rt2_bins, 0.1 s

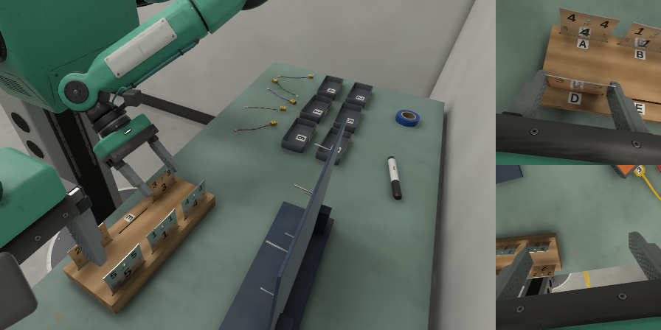R 565 -441 260, 0 0 -100, 0 -100 0, 110. L 407 -136 66, 71 -3 -70, -6 -100 -1, 68. Camera 754 -463 514, -31 67 -67, 89 45 3

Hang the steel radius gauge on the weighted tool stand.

0 128 128 128 128 128 128 0 128 128 133 128 128 128 111
